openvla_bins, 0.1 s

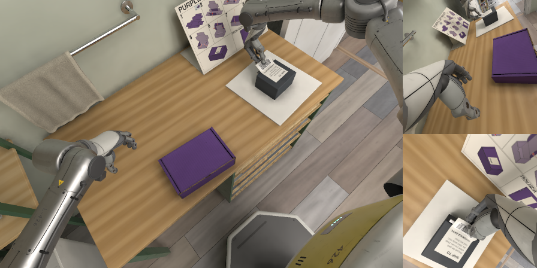R 251 -301 940, 55 75 36, -42 -13 90, 0, tips 17 42 134, 25 55 135, 7 56 134, -11 52 131. L -247 75 719, 6 52 86, -38 80 -46, 76, tips 11 -5 134, 25 -97 136, 6 -97 135, -11 -98 131. Base. Camera 1627, -9 -44 -89

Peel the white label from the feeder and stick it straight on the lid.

130 126 120 128 128 128 0 128 128 128 128 128 128 127 127 127 128 128 128 128 128 128 128 128 128 186 128 128 128 128 128 128 128 128 128 128 128 128 128 128 128
